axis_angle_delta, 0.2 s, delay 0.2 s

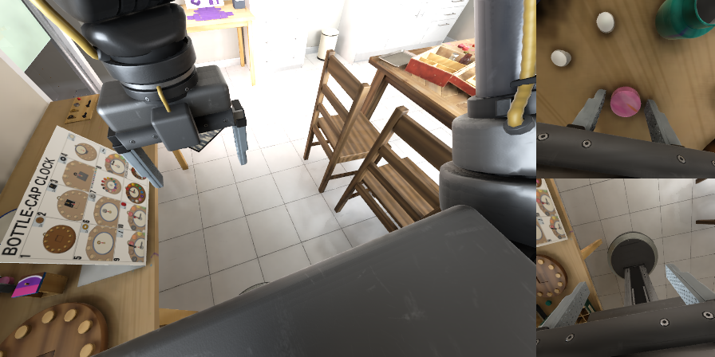R 317 5 445, 0 0 -100, 0 -100 0, 110. L 464 687 16, -1 -1 -100, -65 -76 1, 57. Base. Head -20 54. Camera 118 -24 659, 55 -20 -81, -34 -94 0

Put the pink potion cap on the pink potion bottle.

right position: 0.0 0.0 0.0
left position: 0.0 0.0 -0.2; rotation: -0.26 -0.96 -0.03 0.5; gripper: 1.7
base: 0.0 0.0 0.0
head: 0.1 0.0
